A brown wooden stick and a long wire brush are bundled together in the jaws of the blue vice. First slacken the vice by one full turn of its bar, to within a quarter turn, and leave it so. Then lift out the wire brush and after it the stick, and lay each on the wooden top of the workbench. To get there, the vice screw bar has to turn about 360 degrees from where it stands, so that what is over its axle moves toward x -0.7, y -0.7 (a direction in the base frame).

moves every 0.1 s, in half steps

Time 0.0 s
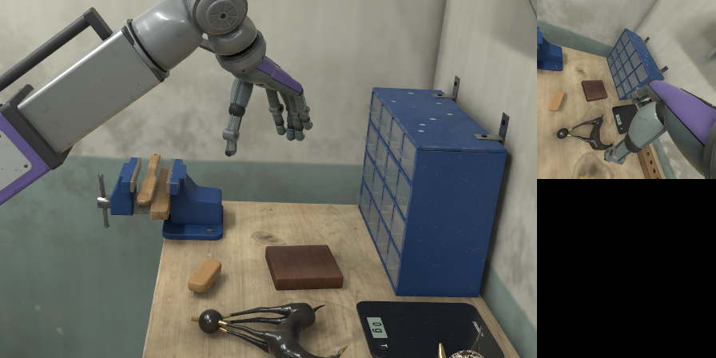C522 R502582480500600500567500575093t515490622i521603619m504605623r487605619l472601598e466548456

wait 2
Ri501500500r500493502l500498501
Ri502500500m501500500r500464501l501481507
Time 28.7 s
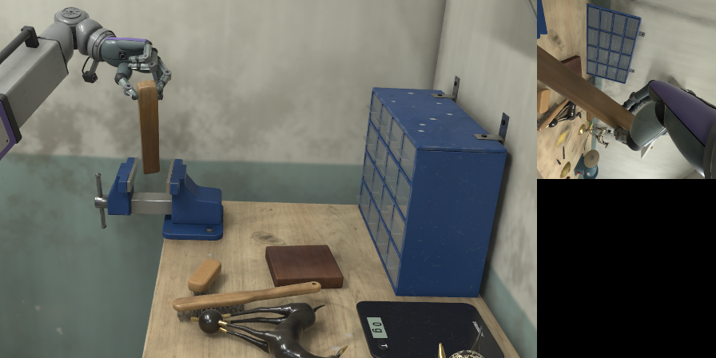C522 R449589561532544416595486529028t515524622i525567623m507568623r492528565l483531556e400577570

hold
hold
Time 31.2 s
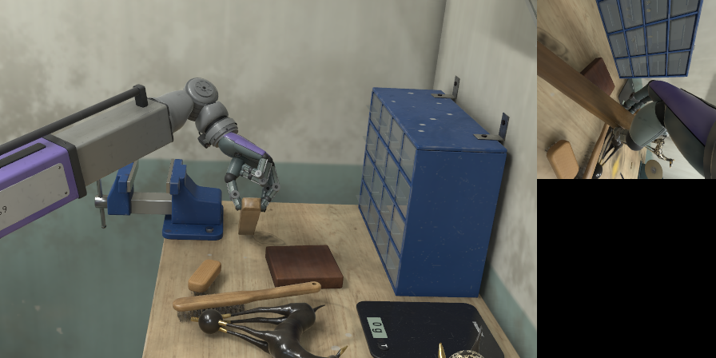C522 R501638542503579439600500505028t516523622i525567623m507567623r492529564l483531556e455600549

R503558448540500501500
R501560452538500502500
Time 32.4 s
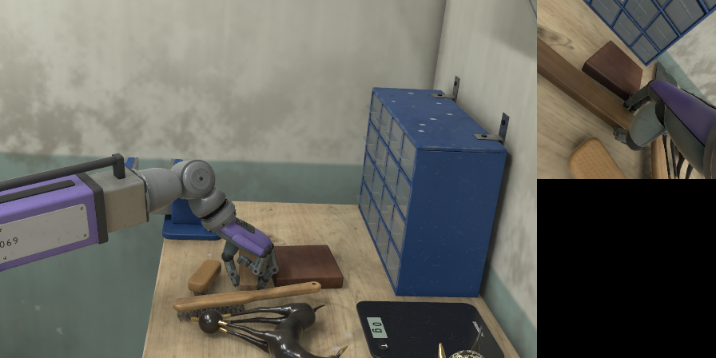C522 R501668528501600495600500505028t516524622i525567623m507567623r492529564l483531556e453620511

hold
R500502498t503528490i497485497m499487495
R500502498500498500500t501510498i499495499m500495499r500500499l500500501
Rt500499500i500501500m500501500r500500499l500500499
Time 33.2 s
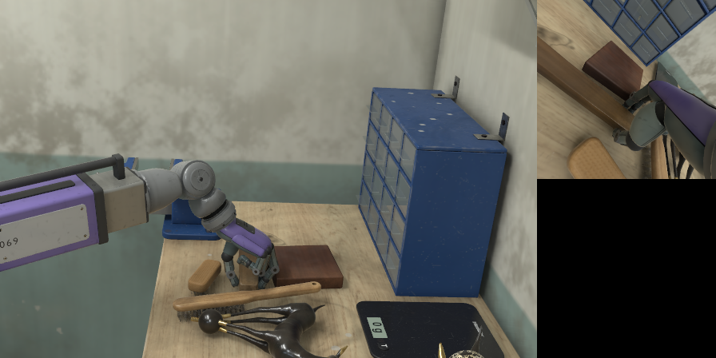C522 R501668527501600495600500506033t516521622i525569623m507569623r492529564l483531556e453620510

R500454498500502500500t500495499i500507499m500507499r500500503l500500502
R500426498t499494499i500508499m499509499r499501507l500499506
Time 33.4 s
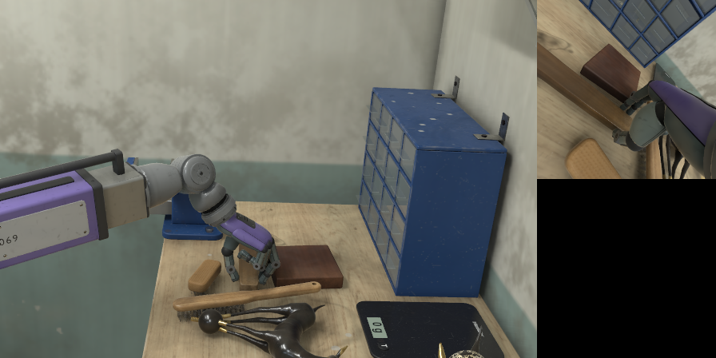C522 R501664527501600495600500506037t516519622i525572623m507572623r493529565l483531557e453616510

R500408498t499497500i499506500r499501506l500500510
R500400500l499501510
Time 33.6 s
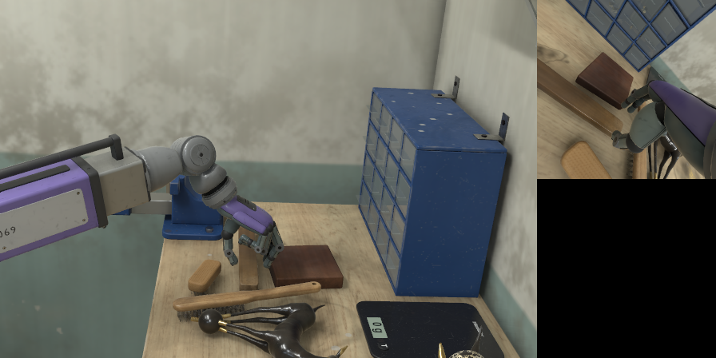C522 R501657527501600495600500505045t516516621i525576622m507577623r492529569l483531560e453608510

R500404500r500501503
R500418500t500501500r500501503l500501506
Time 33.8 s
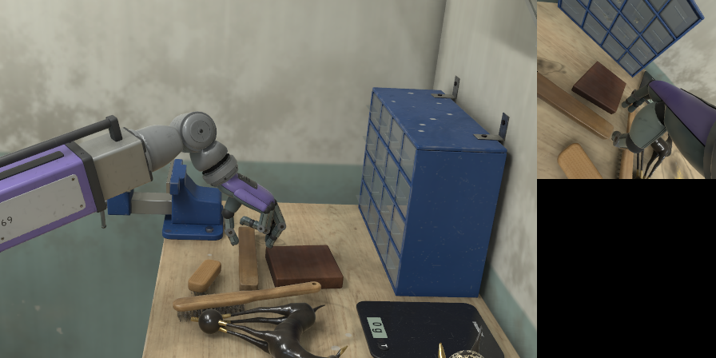C522 R501644527501600495600500505047t515516622i524578623m506579623r492530573l482531566e453600511

R500440498r500501503
R500468498r500501503l501501502
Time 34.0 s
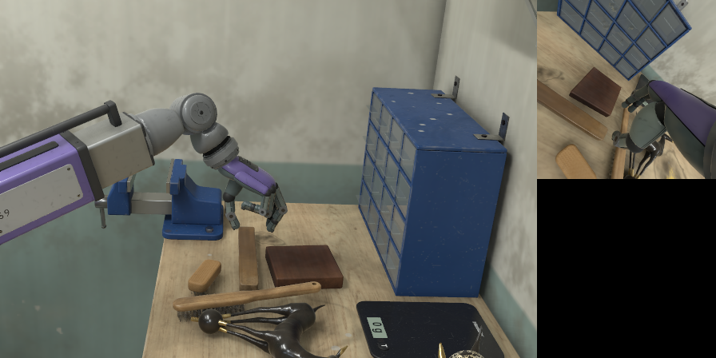C522 R501639528501600495600500505047t515516622i524578623m506579623r492531575l482531568e454594511

Rr500500502l500501502
R500498498
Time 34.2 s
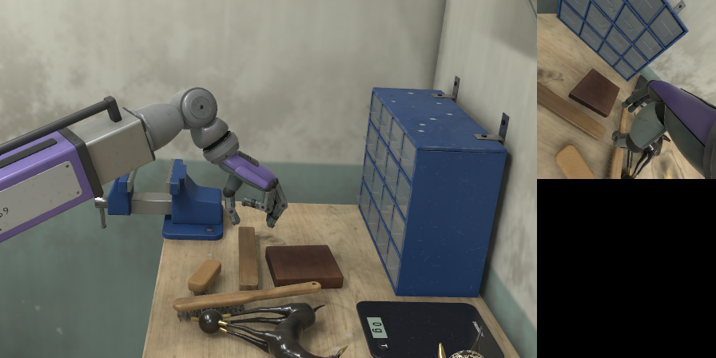C522 R501636527500600495600500505047t515517622i524578623m506579623r492531577l482532570e454593511

hold
hold
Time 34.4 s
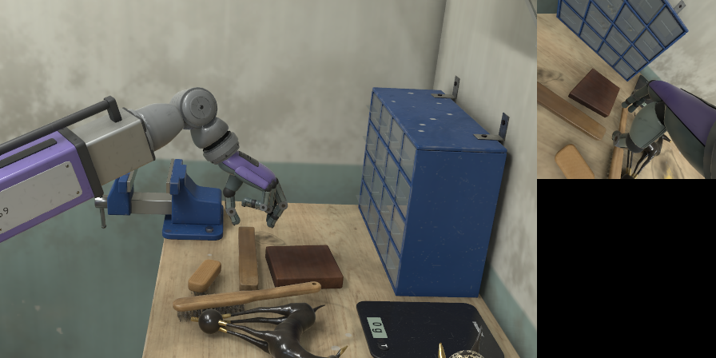C522 R501636527500600495600500505047t515517622i524578623m506579623r492531578l481532570e454593511

hold
hold
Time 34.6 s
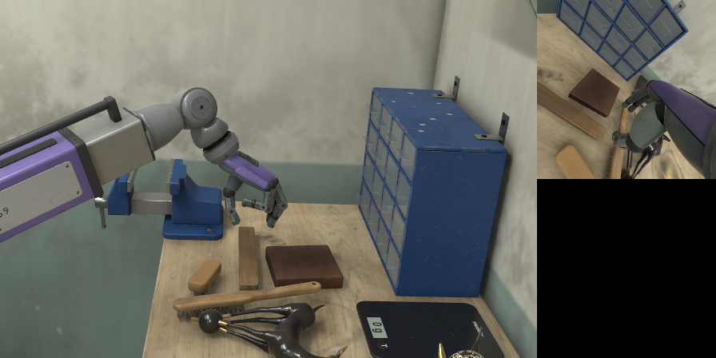C522 R501636527501600495600500505047t515517622i524578623m506579623r492531578l481532570e454593511

hold
hold
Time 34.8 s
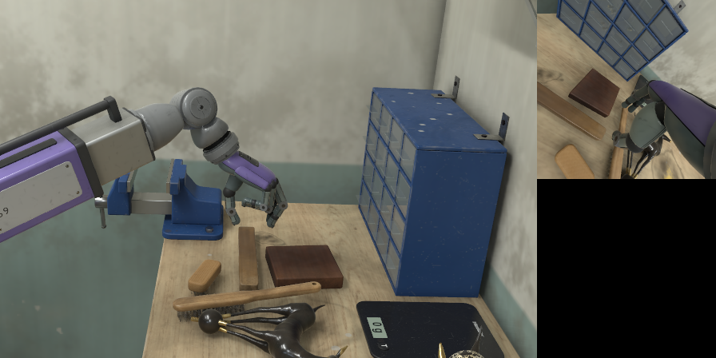C522 R501636527501600495600500505047t515517622i524578623m506579623r492531578l481532570e454593511

done
